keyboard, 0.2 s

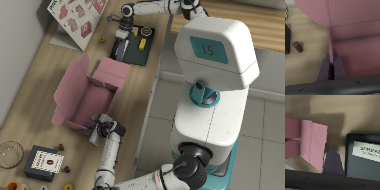R -84 1533 1154, -20 84 -51, 30 54 78, 0. L -232 1547 782, -62 70 36, 36 -15 92, 8. Base. Camera 2399, 2 85 53, 100 -2 0

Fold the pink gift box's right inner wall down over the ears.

R> a4 r13 s10 L> x8
